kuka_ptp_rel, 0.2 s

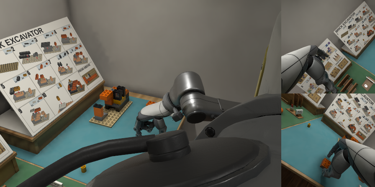R joints 1 40 -30 131 16 -74 31, 480 -240 34, 0 0 -100, 96 29 0, 28, tips 14 20 134, 16 81 135, 7 47 80, -11 44 71. L joints 58 49 -33 128 53 -110 67, 607 185 370, 0 0 -100, -100 0 0, 104, tips 9 10 133, 25 -112 135, 6 -113 135, -11 -113 131. Torso joints 732. Base. Camera 87 282 581, 55 -67 -50, -77 -63 0

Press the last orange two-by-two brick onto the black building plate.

R: PTP_REL {A1 -0.31, A2 -0.43, A3 -0.35, A4 -1.04, A5 -0.61, A6 1.03, A7 -0.28}
R: GRIP(23.7)
R: SET_thumb({thumb_x 0.2, thumb_y 1.1, thumb_z 0.0})
R: SET_index({index_x 0.1, index_y -2.7, index_z 0.0})
